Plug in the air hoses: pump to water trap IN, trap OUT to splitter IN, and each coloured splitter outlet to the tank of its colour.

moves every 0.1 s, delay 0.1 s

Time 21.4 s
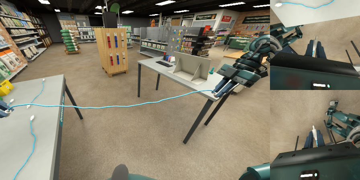C535 R595565334466594495514500401013e630533266 L384565305534594505486500599013e367534230

B573471588
B574471589
B573471588
B573471588
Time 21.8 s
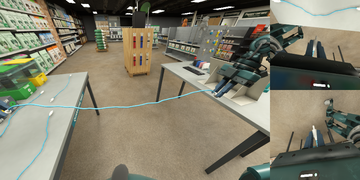C535 R595565334466594495514500401013e630533266 L384565304534594505486500599013e367534230

B573471589
B573472588
B572472587
B570472585
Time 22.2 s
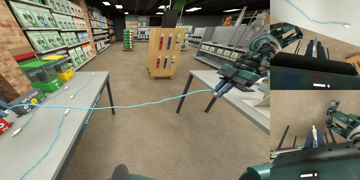C535 R595565334466594495514500401013e630533266 L384565305534594505486500599013e367534230

B569473584
B568473582
B566474579
B563474578
